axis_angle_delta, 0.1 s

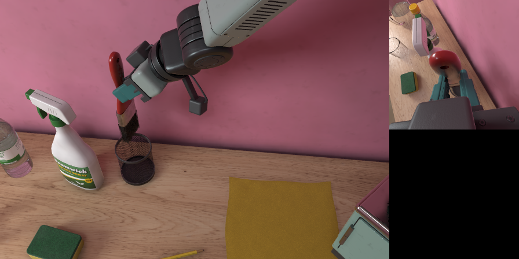R 258 -533 1083, 32 -61 -73, -89 -45 0, 22. Camera 476 -59 1583, -39 -50 -77, -78 63 0

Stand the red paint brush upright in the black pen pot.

position: 0.1 -0.1 -1.0; rotation: 0.11 -0.87 -0.48 0.1; gripper: 0.0
